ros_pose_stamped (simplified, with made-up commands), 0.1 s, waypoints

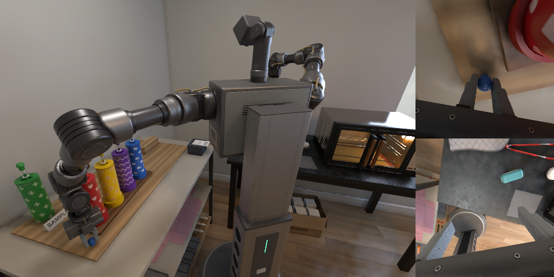R 564 -386 1182, 0 0 -100, 0 -100 0, 110. L -69 682 879, 0 0 -100, 54 -84 0, 24. Base. Camera -647 370 1532, 88 -21 -43, -24 -97 0
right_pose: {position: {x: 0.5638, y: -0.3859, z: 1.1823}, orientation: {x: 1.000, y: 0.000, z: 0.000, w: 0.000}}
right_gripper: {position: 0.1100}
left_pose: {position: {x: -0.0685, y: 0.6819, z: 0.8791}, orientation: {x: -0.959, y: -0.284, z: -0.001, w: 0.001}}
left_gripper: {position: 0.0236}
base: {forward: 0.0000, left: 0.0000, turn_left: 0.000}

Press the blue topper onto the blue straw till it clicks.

right_pose: {position: {x: 0.5639, y: -0.3865, z: 1.1821}, orientation: {x: 1.000, y: 0.000, z: 0.000, w: 0.000}}
left_pose: {position: {x: -0.0544, y: 0.6819, z: 0.9650}, orientation: {x: -0.960, y: -0.281, z: -0.001, w: -0.001}}
left_gripper: {position: 0.0155}
